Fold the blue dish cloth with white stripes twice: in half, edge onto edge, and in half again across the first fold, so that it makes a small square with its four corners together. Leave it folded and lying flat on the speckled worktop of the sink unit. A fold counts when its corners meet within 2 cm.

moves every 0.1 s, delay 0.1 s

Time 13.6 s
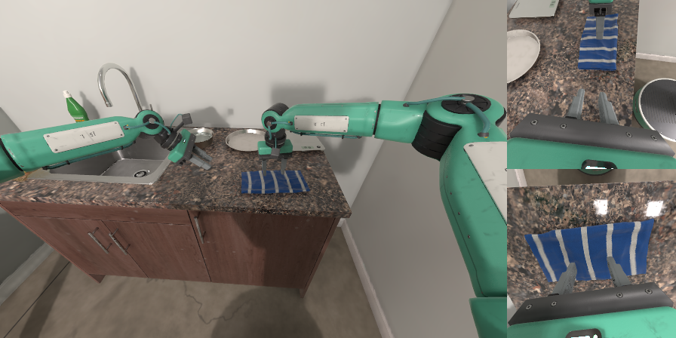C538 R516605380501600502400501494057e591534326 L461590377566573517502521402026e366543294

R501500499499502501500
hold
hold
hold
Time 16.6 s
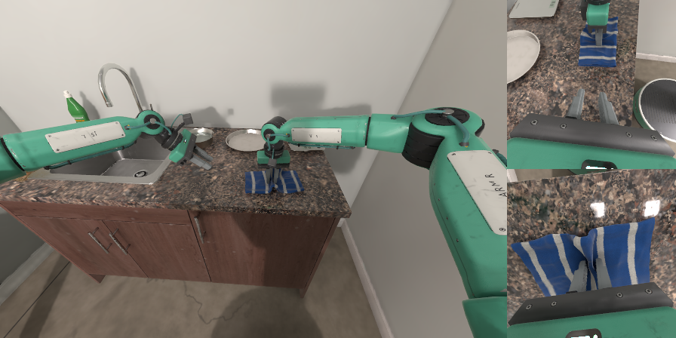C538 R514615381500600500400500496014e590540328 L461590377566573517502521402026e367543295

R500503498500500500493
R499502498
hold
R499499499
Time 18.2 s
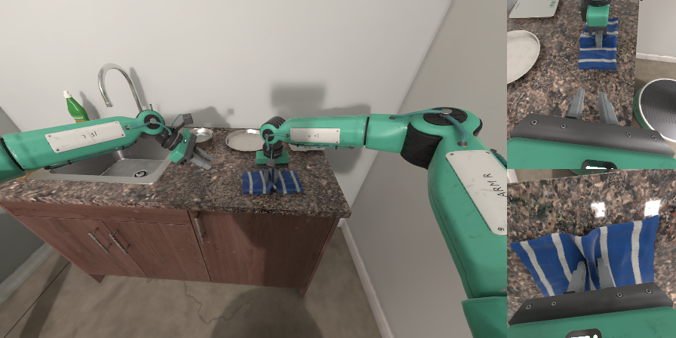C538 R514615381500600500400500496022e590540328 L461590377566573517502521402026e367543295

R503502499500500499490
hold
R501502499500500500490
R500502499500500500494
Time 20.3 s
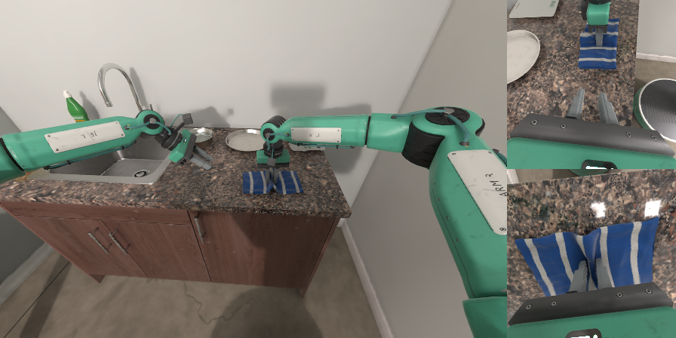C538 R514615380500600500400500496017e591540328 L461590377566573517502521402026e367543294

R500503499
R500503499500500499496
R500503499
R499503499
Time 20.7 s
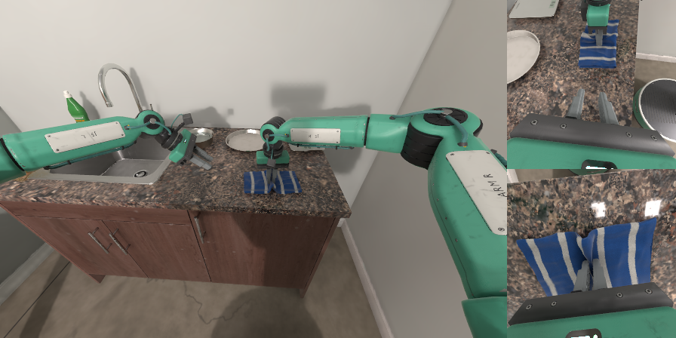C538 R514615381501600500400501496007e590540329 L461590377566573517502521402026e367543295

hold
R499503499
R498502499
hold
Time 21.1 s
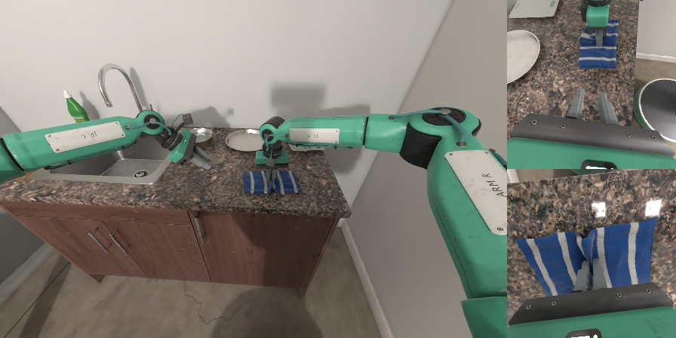C538 R513615381501600500400501496007e589540329 L461590377566573517502521402026e367543295

R498499499
R499496498
L501499499
hold
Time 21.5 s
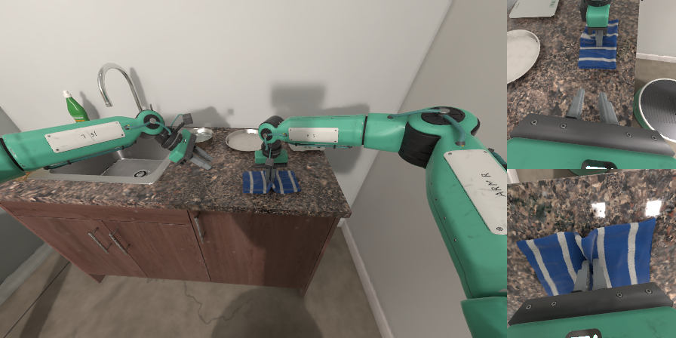C538 R513614380501600500400501496007e589539328 L461590377566573517502521402026e367543294

R501498499
hold
hold
hold
R500502499
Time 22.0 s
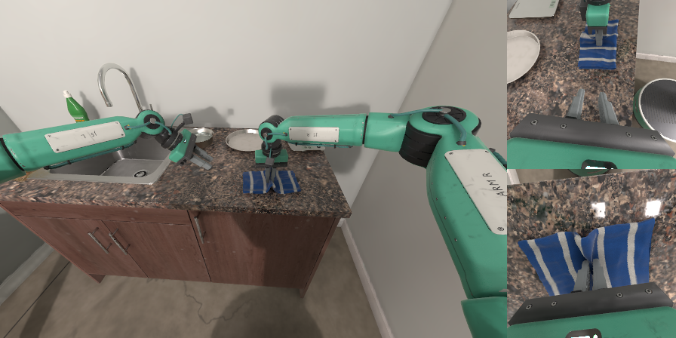C538 R513614380501600500400501496007e589539328 L461590377566573517502521402026e367543295

R500505499500500501505e497501501
R501505499e498502501
R502502499500500500513
R503502499
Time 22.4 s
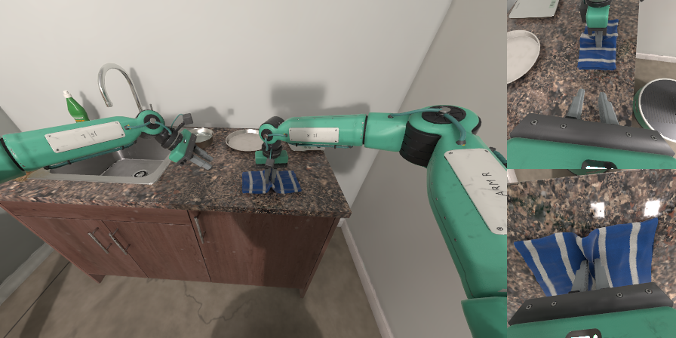C538 R513615381500600500400500496024e589539329 L461590377566573517502521402026e367543295

R503503499500500500514
hold
R502502498499500500512
R503502498
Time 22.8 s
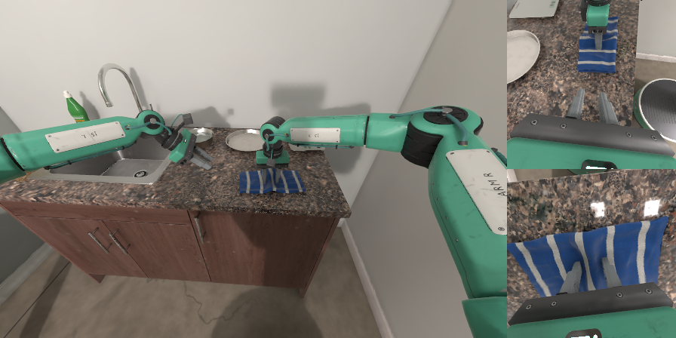C538 R514615381500600500400500496050e590539328 L461590377566573517502521402026e367543295

R503503499500500499509
hold
R502502498
R503503499
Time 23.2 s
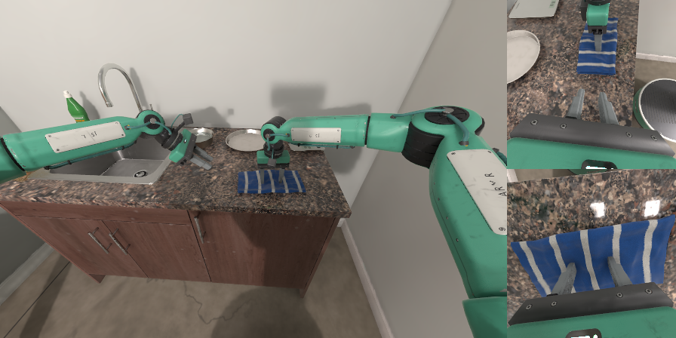C538 R514615381500600500400500496059e590539328 L461590377566573517502521402026e367543295

R503502499
R503497498
R503491498
R502486499
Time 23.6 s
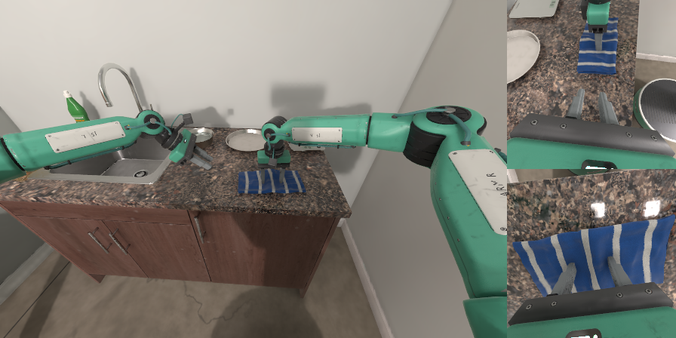C538 R515614380500600500400500496059e591538328 L461590377566573517502521402026e367543295

R500484499
R500490499
hold
hold
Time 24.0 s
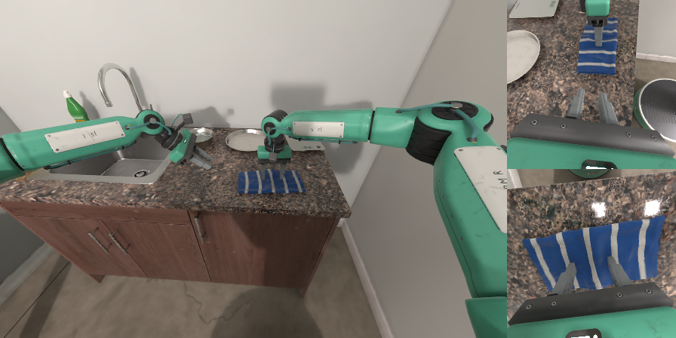C538 R515610380500600500400500496059e591537327 L461589377566573517502521402026e367543295

hold
R500507498500500500497
R498514498500501500500
R498516499
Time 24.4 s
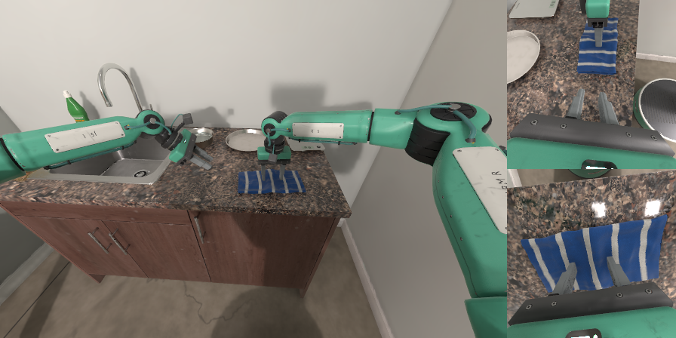C538 R515613380501600500400501496056e591538328 L461590377566573517502521402026e367543295

R499511499
R500505499
hold
R501504499
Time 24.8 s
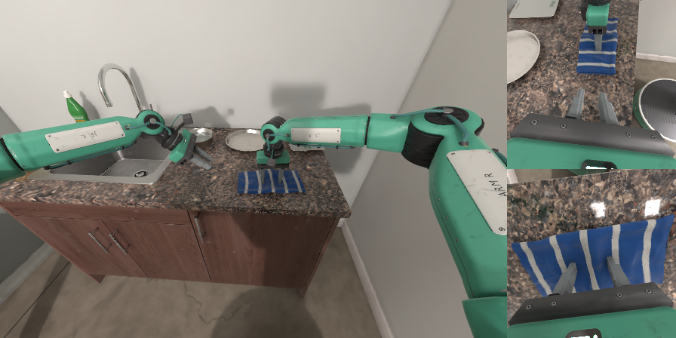C538 R514615381500600500400500497055e590539329 L461590377566573517502521402026e367543295

hold
R501504498500500499490
hold
R500504499500500499490
R500504499499500499490
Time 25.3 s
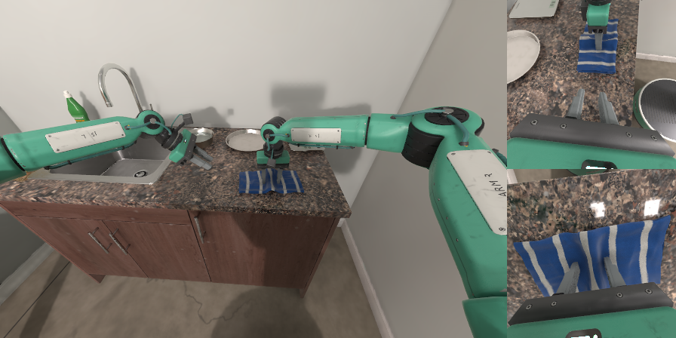C538 R514615381500600500400500497042e590539328 L461590378566573517502521402026e367543295

R500504499499500499490
R500504499500500499490
R500504498500500499490
R500504498500500499490
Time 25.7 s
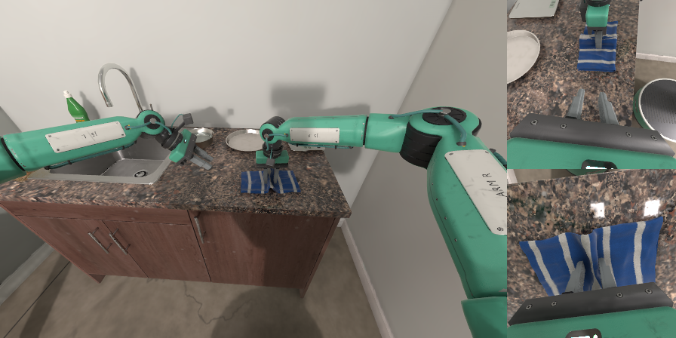C538 R513615381500600500400500497023e590540329 L461590378566573517502521402026e367543295

R500504498500500499490
R500504498500500499492
R500504499500500500494
R501503499
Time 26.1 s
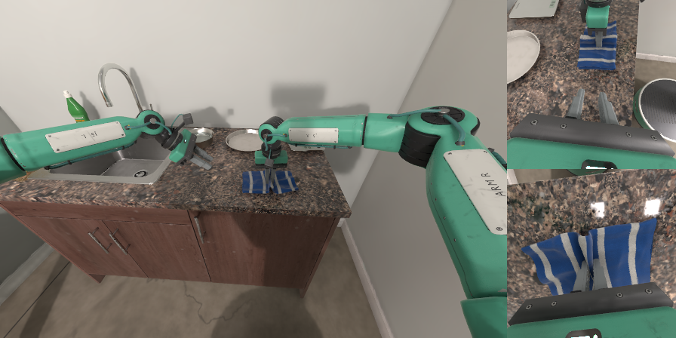C538 R513615381500600500400500497005e589539329 L461590377566573517502521402026e367543295

R501502499499500500495
R500499499
R500497498
R500497498
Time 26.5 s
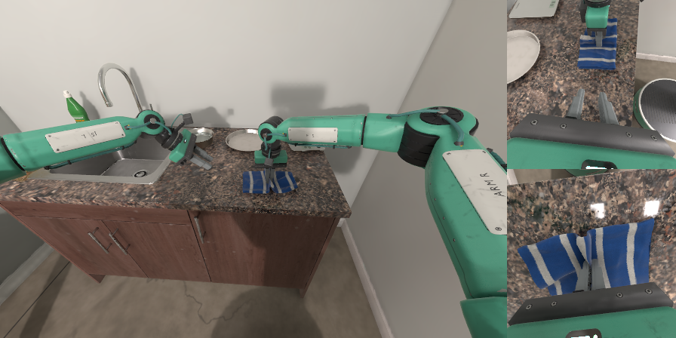C538 R512615380500600499400500497003e589539329 L461590377566573517502521402026e367543295

hold
R501498499
hold
R500498499
R499493499501500501500
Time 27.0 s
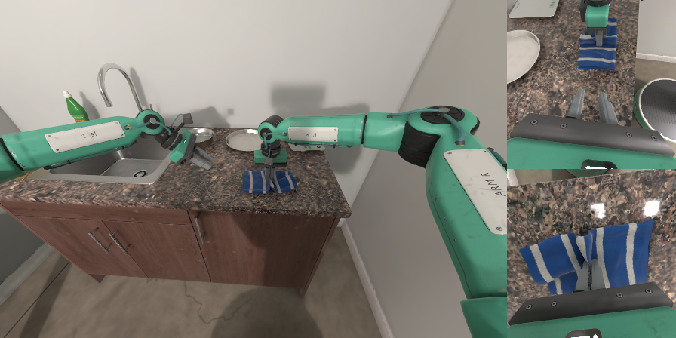C538 R512614380500600499400500497003e589539329 L461590377566573517502521402026e367543295

R498486499501500503500
R494478499500500506500
R489473498499500508500
R481470499500500509500
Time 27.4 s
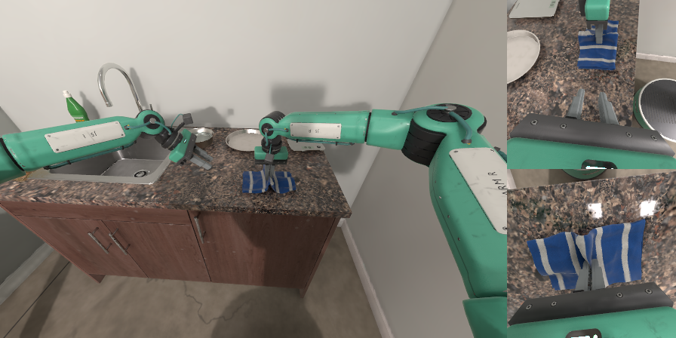C538 R510608380494600500400494497003e590537328 L461590377566573517502521402026e367543295

R475470498500500509500
R470472498500500508500
R468474498500500508500e482494504
R465476498500500508500
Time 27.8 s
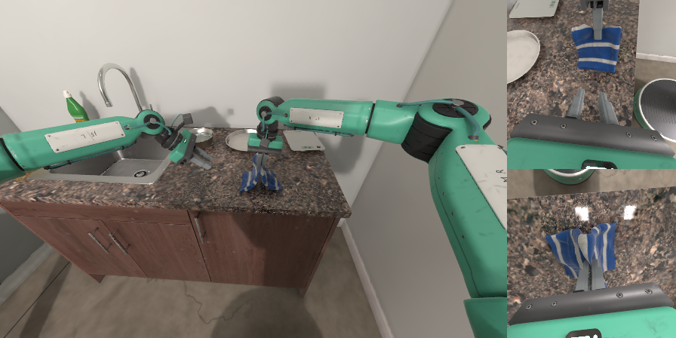C538 R499596380483598499402483497003e586534328 L461590377566573517502521402026e367543295

R466480498500500507500
R472485499500500505500
R481490499500500504500
R498496499
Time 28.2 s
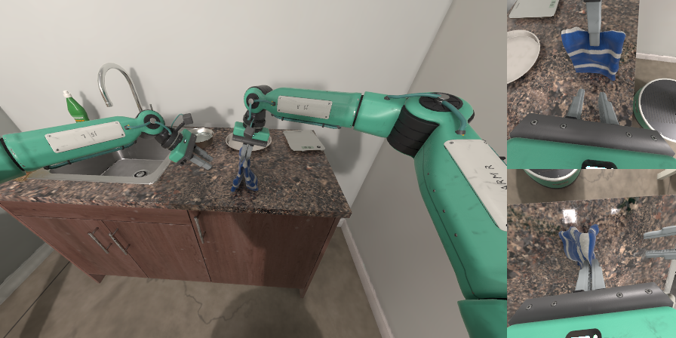C538 R486589379474597499403474497003e580533329 L461590377566573517502521402026e367543295

R515502499500500502500
R530507499500500504500
R537509499500499507500
R539510499500500509500
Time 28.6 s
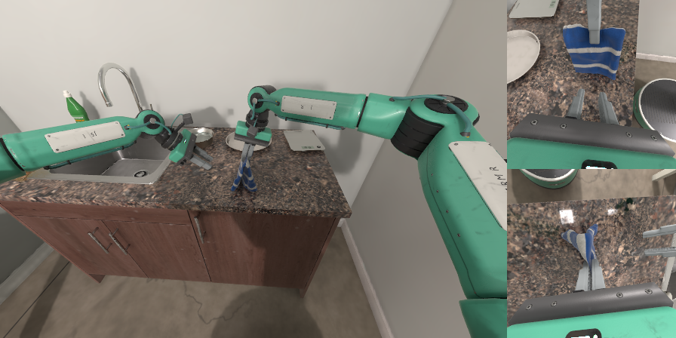C538 R493590380470595499405470497003e591536327 L461590377566573517502521402026e367543295

R538511499499500510500
R537512500499500511500
R536513500500500510500
R536515499500500509500
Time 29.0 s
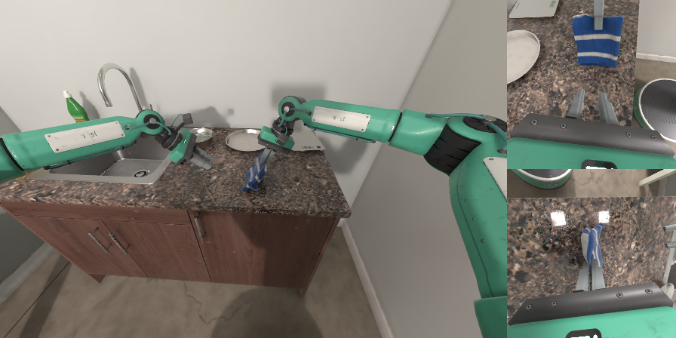C538 R509595380456590498410456497003e609545321 L461590377566573517502521402026e366543295

R535517499500500509500
R533518499499499509500e527519484
R533520500499499509500e525521484
R531521500500500508500e521522485
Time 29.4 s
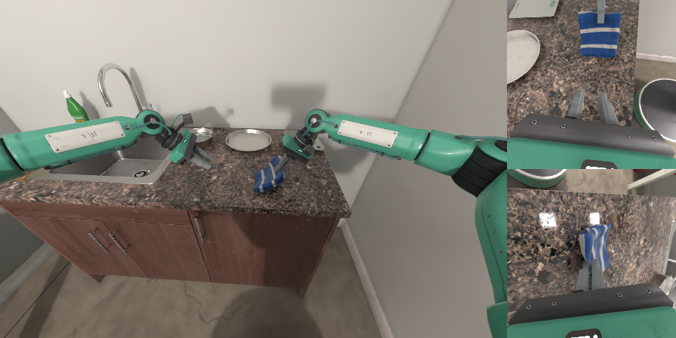C538 R523602380445584498416445497003e621553314 L461589377566573517502521402026e366543295

R530523499500500508500e520521485
R523520499500500506500e513519489
R516513500500500505500
R508508499
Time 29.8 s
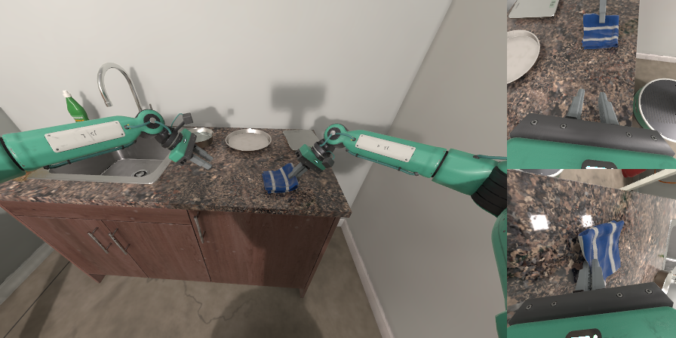C538 R534611381437578498422437497003e628561309 L461589377566573517502521402026e366543295

hold
hold
hold
hold
hold
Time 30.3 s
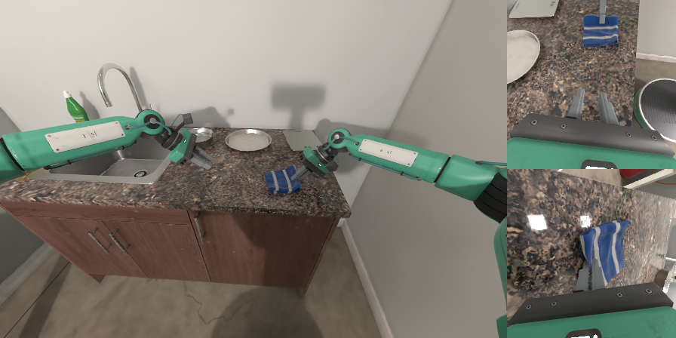C538 R536613381436577498423436497003e629561308 L461589377566573517502521402026e366543295

R499499498
hold
R499499499
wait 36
R500498499 L499499499
R500494499500500496500 L495498498
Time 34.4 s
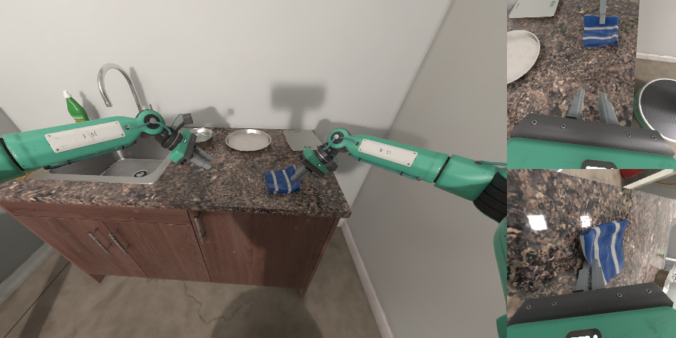C538 R535613381436577498423436497003e629561308 L461589377566573517502521402026e366543295

R501490499500500491500 L490497498
R502485498501500486500 L484496497
R504482499501500483500 L478495497
R507480499501500481500 L474494497
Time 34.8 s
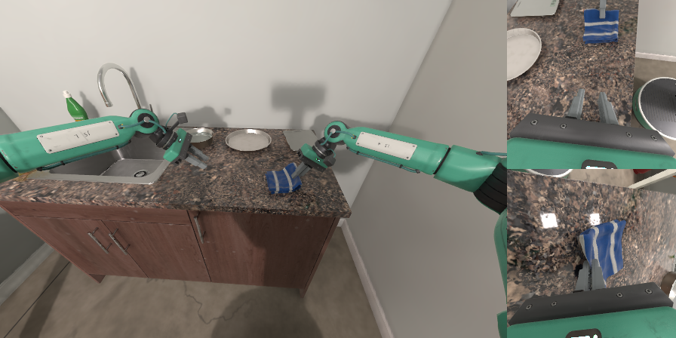C538 R536608381451587498413451497003e626553311 L455588377566573517503521402026e363544291

R510480500500500481500 L472494497
R513481500500500481500 L472494497
R515482500501501481500 L472494497e491500489
R517482499501500481500 L472494497
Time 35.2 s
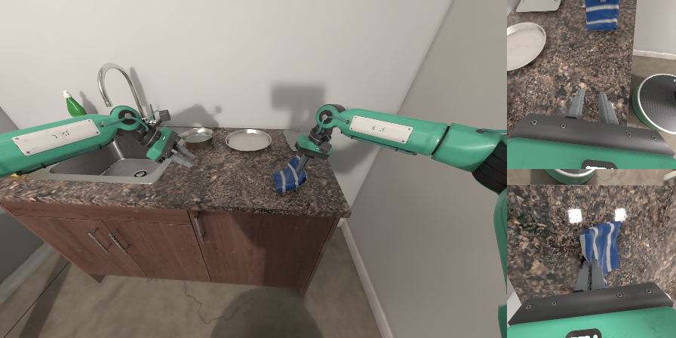C538 R542600381476597499403476497003e620543314 L444586376567573517502521402026e359545286

R519482499501500481500 L472493497
R521482500500500481500 L474494497
R523483500500500481500e485478504 L477495497
R525484500500500481500 L482496498
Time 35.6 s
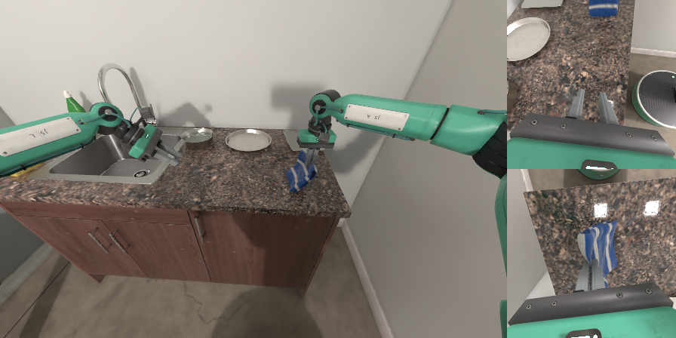C538 R549594382499600500400499497003e617537315 L434584375566573517502521402026e356545282

R526484499501500481500 L487496498
R523486499501500484500 L494497498
R517489499501500488500
R503497499500500493500
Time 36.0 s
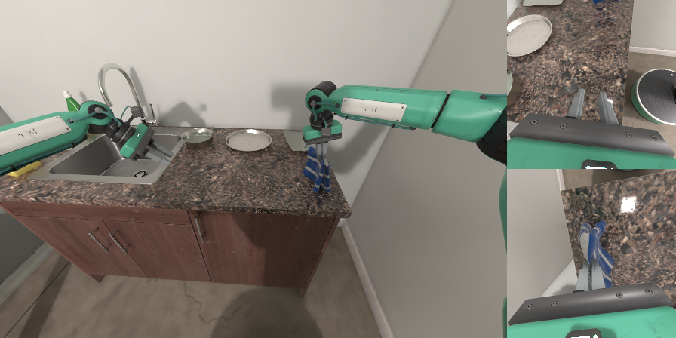C538 R559588382525597501403525497003e613528315 L429583375567573517502521402026e354546280

R486503499500500496500
R473507499500500495500
R465509498500500493500
R463510498500500491500
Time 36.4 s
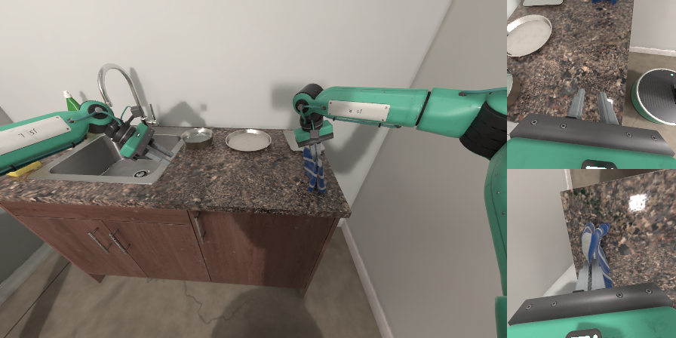C538 R550591382533594501406533497003e603528320 L429583375566573517502521402026e354546280

R463511498501500490500
R464512498501500490500e453501517
R464513498501500491500
R466514499500500491500
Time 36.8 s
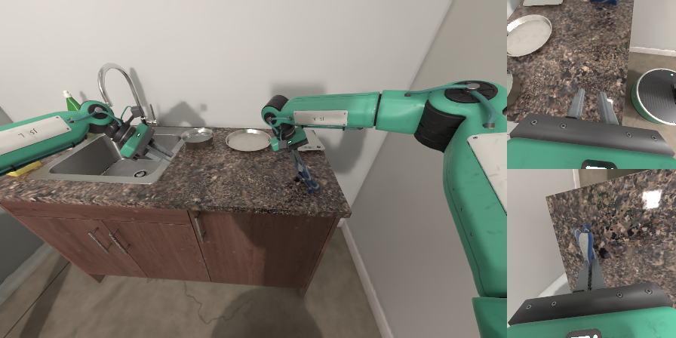C538 R534596381546589501411546497003e585528327 L429583375566573517502521402026e354546280

R467516499500500491500
R467518499501500492500
R468519498501500492500 L501499499
R469522498501500492500
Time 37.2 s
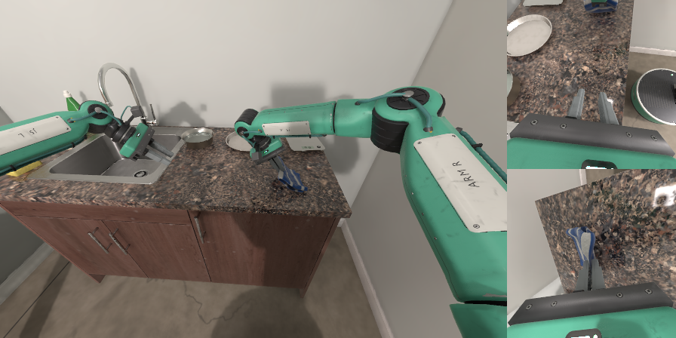C538 R520604381556583502417556498003e566533331 L429583375566573517502521402026e354546280

R472523498500499492500
R478520498500499494500
R486514499501500496500
R494507499501500498500
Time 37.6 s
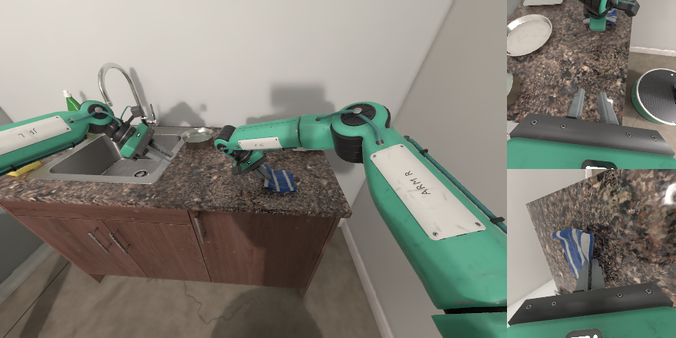C538 R510612380564577502423564497003e552540332 L429583375566573517502521402026e355546280

hold
R501499499
hold
hold
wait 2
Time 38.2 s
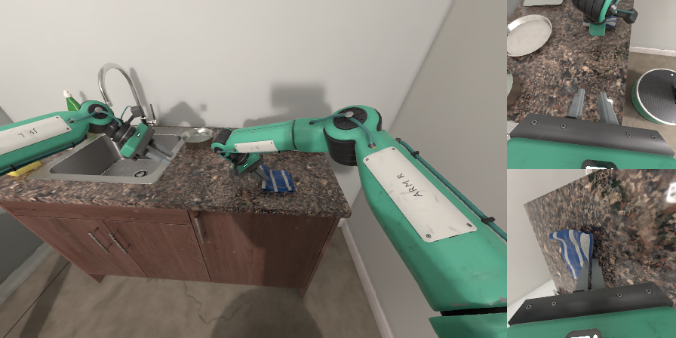C538 R509613380564577502423564497003e551541332 L429583375566573517502521402026e354546280

R502499499
hold
R502499499
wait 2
R505491499500500503500
R509483500500500508500
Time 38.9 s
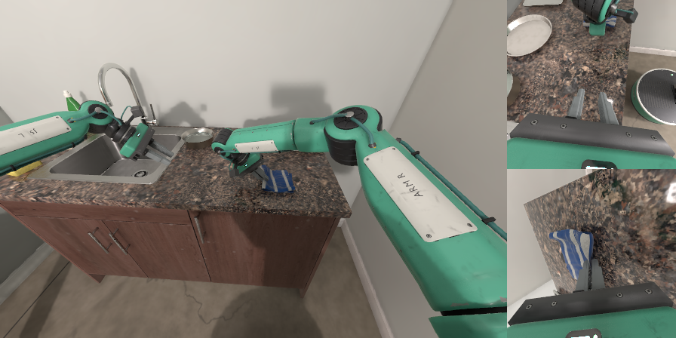C538 R510613380564577502423564497003e552540332 L429583375566573517502521402026e354546280

R516475502500500511500
R521473502499500512500
R525472504499500512500
R526474505499500512500
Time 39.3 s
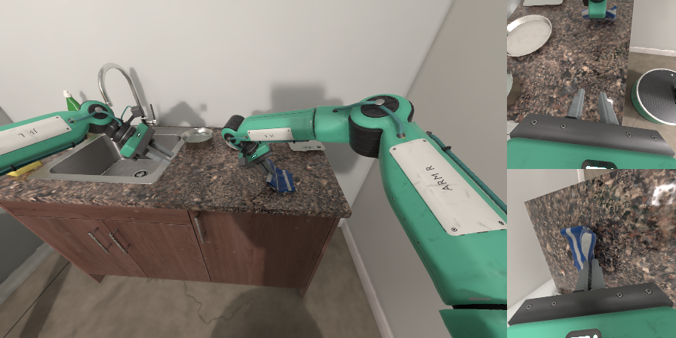C538 R515604381553584502416554497003e563534331 L429583375566573517502521402026e354546280

R528475505500501511500
R528477505500501511500
R529478506499500511500
R530479507499500511500
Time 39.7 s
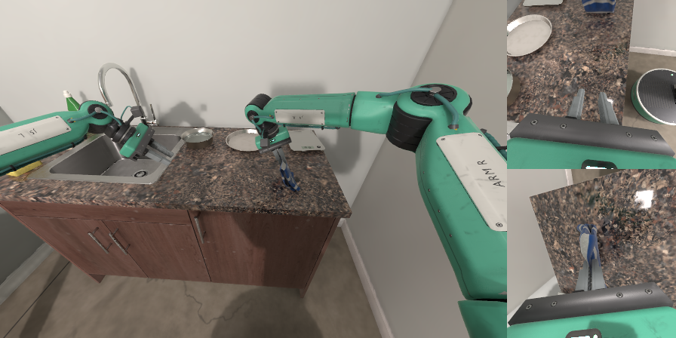C538 R527593384537593501407537497003e584529327 L429583375567573517502521402026e354546280

R528483506500500509500
R524486505500500508500
R518491503500500506500e516499494
R513494503500500505500
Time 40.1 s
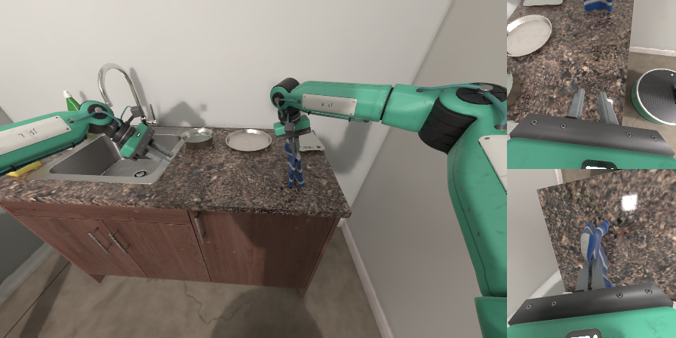C538 R538586387524597500403524497003e595528323 L429583375566573517502521402026e354546280

R507496501
hold
R501499499
hold
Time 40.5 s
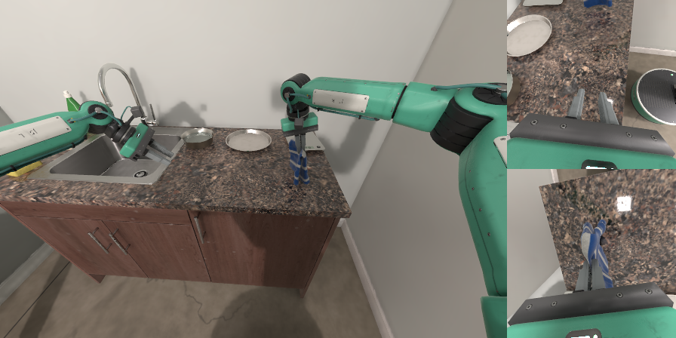C538 R540585388521598500402521497003e597528323 L429584375566573517502521402026e354546280

hold
hold
hold
hold
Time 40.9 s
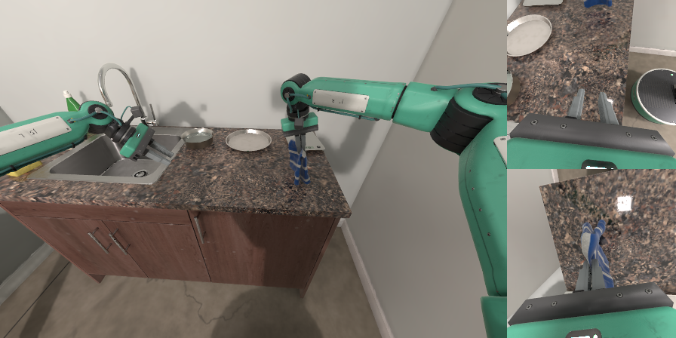C538 R540585388522598501402522497003e597528323 L429583375566573517502521402026e354546280

hold
hold
hold
hold
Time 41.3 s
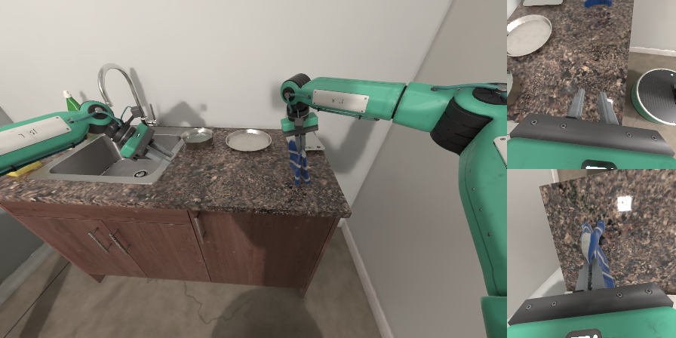C538 R540585388522598500402522497003e597528323 L429583375566573517502521402026e354546280

R495498497500492503500 L503500498
R488498495500485505500 L506500498
R479497492499481505500 L510501497
R471497489499481505500 L512501497
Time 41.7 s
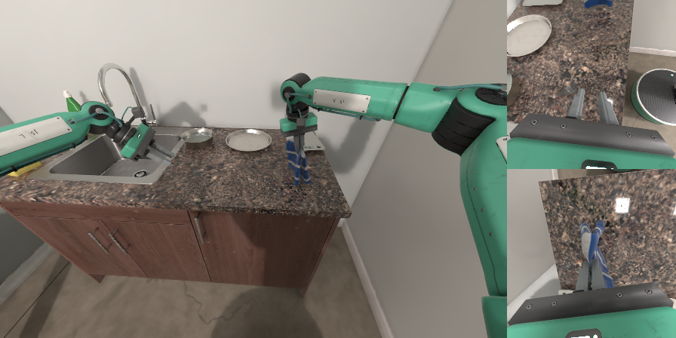C538 R537585387517598503403518483003e598528323 L430584375566573517503521402026e354546280

R463497487498481505500 L514502497
R458498486498482505500 L515502497
R456499486498482505500 L515503496
R458501486498481504500 L515503496e505496506
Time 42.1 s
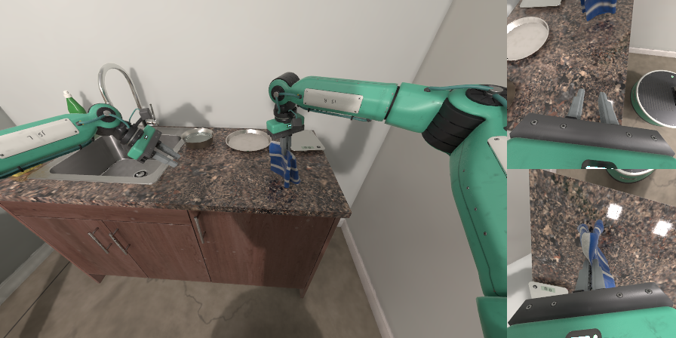C538 R521584382510599504410511458003e591529325 L436585374566573517502521402026e355546282

R462501486497481504500 L516502496e505497506
R466502487497481504500 L516501496
R475502491497482505500 L516503496
R484501494497480504500e490504504 L517502496
